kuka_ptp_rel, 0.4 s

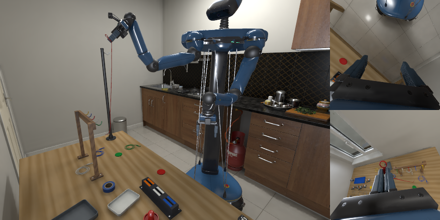R joints 51 71 88 30 -109 -168, 566 -658 750, 77 -21 -60, -48 -81 -34, 7. L joints -36 32 69 0 -102 36, 521 -103 202, 0 0 -100, 0 100 0, 94. Torso joints 800. Base. Camera 1493 -163 633, -94 -19 -28, -20 98 0

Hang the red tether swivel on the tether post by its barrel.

R: PTP_REL {A1 -0.25, A2 0.03, A3 -0.32, A4 -0.29, A5 0.21, A6 -0.11}
R: GRIP(0.2)
L: PTP_REL {A1 0.12, A2 0.25, A3 -0.58, A4 0.06, A5 0.26, A6 -0.11}
SET_base({forward -73.6, left 27.5, turn_left -10.33})
